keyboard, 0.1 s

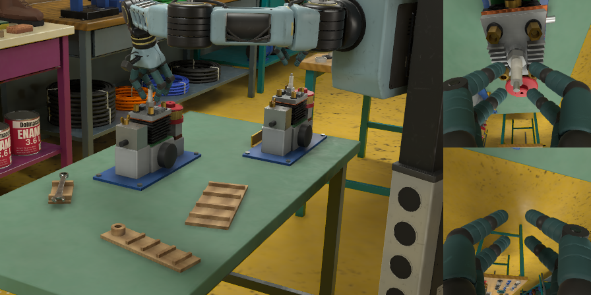R 233 429 2149, 7 96 29, -97 0 23, 19, tips 19 -18 131, 19 17 131, -19 17 131, -19 -17 131. L -157 448 1750, 15 96 24, -84 0 55, 26, tips 19 21 131, 19 -21 131, -19 -21 131, -19 21 131. Base. Camera 648, 1 32 95, 100 -3 0

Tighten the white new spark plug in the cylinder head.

R> x1 L> a4 q13
